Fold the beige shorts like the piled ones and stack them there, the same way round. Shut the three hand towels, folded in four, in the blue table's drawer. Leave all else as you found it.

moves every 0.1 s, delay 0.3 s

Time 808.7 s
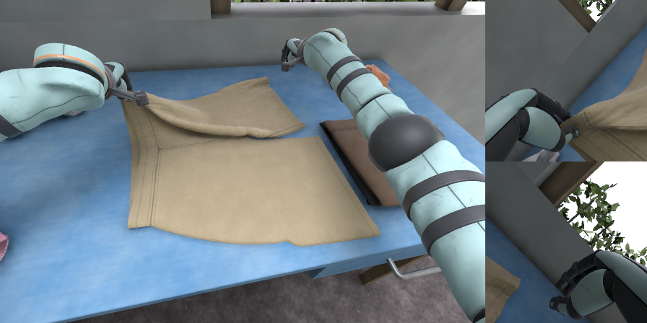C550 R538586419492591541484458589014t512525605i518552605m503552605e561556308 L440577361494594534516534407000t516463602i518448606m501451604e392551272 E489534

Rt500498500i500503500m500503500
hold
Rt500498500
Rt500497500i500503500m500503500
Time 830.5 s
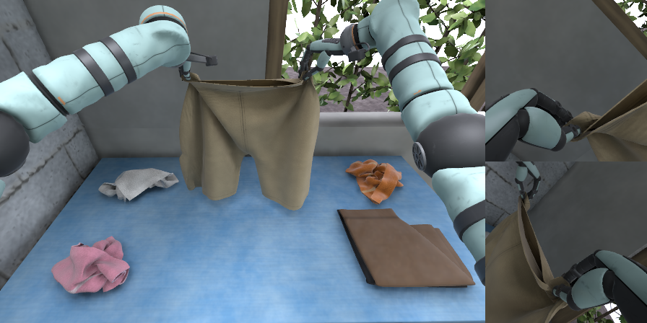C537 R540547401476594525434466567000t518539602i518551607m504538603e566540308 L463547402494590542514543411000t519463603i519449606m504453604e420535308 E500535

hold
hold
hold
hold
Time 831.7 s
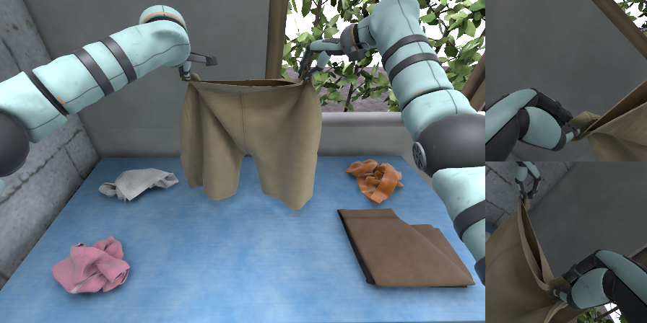C537 R540547401476594525434466567000t518539602i518551607m504538603e566540308 L463547402494590542514543411000t519463603i519449606m504453604e420535308 E500535

R502495501502503501500 L497497504501500501500
R503493507504506503500 L497494510503500501500
R503492513506509504500 L498493516505500501500t501466476
R504491517508511505500 L497493519507501502500
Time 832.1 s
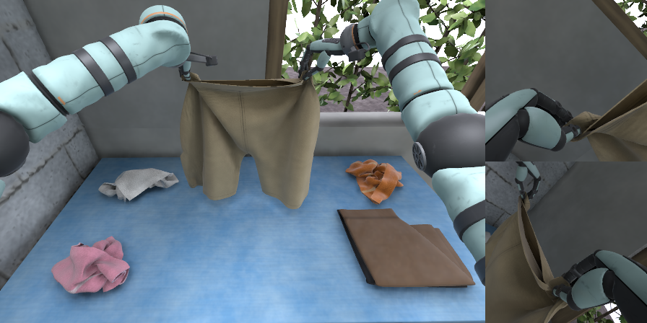C537 R540546402475593526436464568000t518539602i518551607m504538603e566539309 L463546403494590543514543411000t519463603i519449606m504453604e420535308 E500535

R504492516509512505500 L497494518508501502500
R503494513509513505500 L496495516508500502500
R503496509509513506500 L496497512509500502500
R503498504509512506500 L497498507508501502500
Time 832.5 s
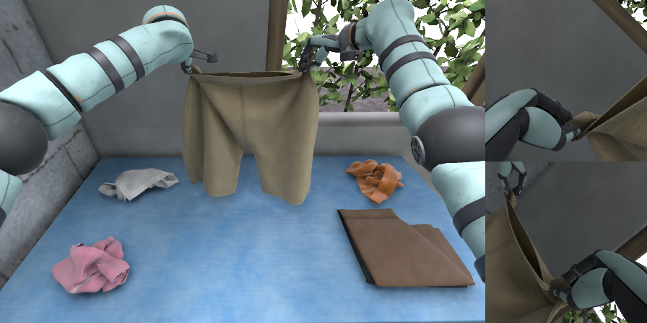C537 R541544411473588539449453572000t518539602i518551607m504538603e565539309 L463544411493586550512551415000t519463603i519449606m504454604e426535309 E500535

R502501500508510504500 L497502502506501501500
R501505498505506503500 L496507499504500501500
R500513497i497465480 L496515498
R500520495 L497521496
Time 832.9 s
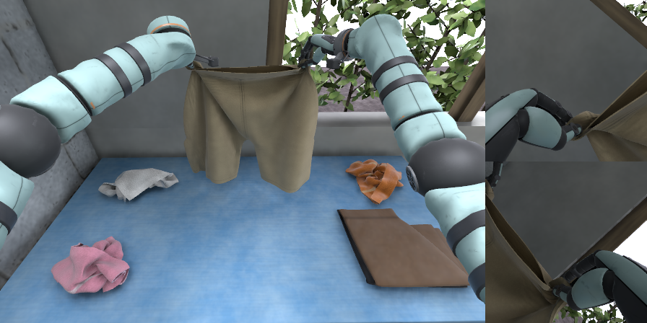C537 R542544415475580554465441572000t518540602i518551607m504538602e569552308 L463544416492580559510560420000t521463602i519449606m504457602e427537310 E500535

R501521488498500499500 L497521489498500500500
R501518478496498498500e517522493 L498519479496500499500e482507497
R501516467495497497500 L498517468495500499500
R501516460495497497500 L498516461494500500500
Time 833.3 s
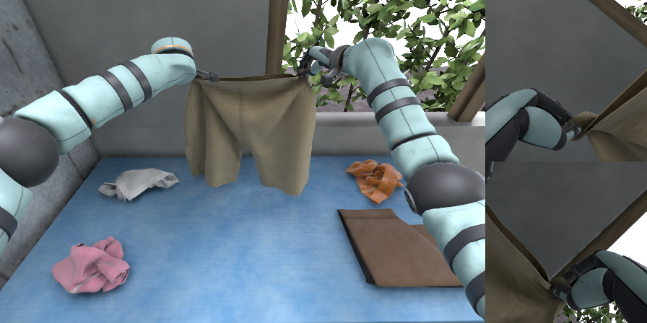C537 R542552413475580554467440573000t518540602i518551607m504537602e572561307 L463552414492580559510560420000t521463602i519449606m504457602e424542310 E500535

R501517461496498498500 L497518462495500500500
R500519465496498499500 L497520466496500499500
R500521469496498499500 L498522469496500500500e483509493
R501522471497499499500 L498522471497500500500e483507492
